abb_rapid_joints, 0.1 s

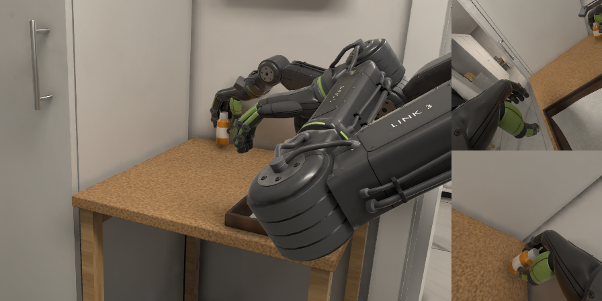R joints 50 23 -8 49 11 -49 8, 713 -429 65, 21 -11 -97, 94 -26 24, 28, tips 15 24 124, 21 67 126, 4 66 125, -12 61 122, -27 63 109. L joints 53 21 -71 129 8 -107 76, 430 16 151, 28 -5 -96, -96 0 -28, 60, tips 15 -9 125, 21 -85 126, 4 -84 125, -12 -84 122, -28 -87 109. Torso joints 418. Base. Camera 174 774 389, 38 -88 -29, -91 -42 5
T_ROB_R: MoveAbsJ [50.3,22.6,-7.5,48.8,11.0,-49.2,8.1], vmax, fine, tool0;
T_ROB_R: g_MoveTo 27.9;
T_ROB_R: Set_thumb [15.2,23.6,124.2];
T_ROB_R: Set_index [20.9,67.3,125.6];
T_ROB_R: Set_middle [3.6,65.8,125.4];
T_ROB_R: Set_ring [-12.4,60.6,121.8];
T_ROB_R: Set_little [-27.2,62.9,108.9];
T_ROB_L: MoveAbsJ [53.0,20.8,-70.6,129.1,7.6,-106.6,76.0], vmax, fine, tool0;
T_ROB_L: g_MoveTo 60.2;
T_ROB_L: Set_thumb [15.1,-9.2,124.8];
T_ROB_L: Set_index [21.2,-84.6,125.5];
T_ROB_L: Set_middle [4.2,-84.3,125.3];
T_ROB_L: Set_ring [-12.4,-84.4,121.8];
T_ROB_L: Set_little [-27.8,-86.6,108.8];
Set_torso [417.6];
Set_base [0.0,0.0,0.0];

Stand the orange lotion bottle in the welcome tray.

T_ROB_R: MoveAbsJ [46.3,24.9,-6.3,61.5,13.4,-57.7,7.7], vmax, fine, tool0;
T_ROB_R: g_MoveTo 13.4;
T_ROB_R: Set_thumb [17.2,41.6,120.2];
T_ROB_R: Set_index [20.3,57.2,123.3];
T_ROB_R: Set_middle [4.5,60.2,123.5];
T_ROB_R: Set_ring [-12.5,61.2,121.8];
T_ROB_R: Set_little [-27.1,63.0,108.9];
T_ROB_L: Set_thumb [15.2,-8.8,124.7];
T_ROB_L: Set_index [21.3,-85.4,125.4];
T_ROB_L: Set_middle [4.0,-83.7,125.4];
T_ROB_L: Set_ring [-12.8,-83.8,122.0];
T_ROB_L: Set_little [-27.7,-86.7,108.7];
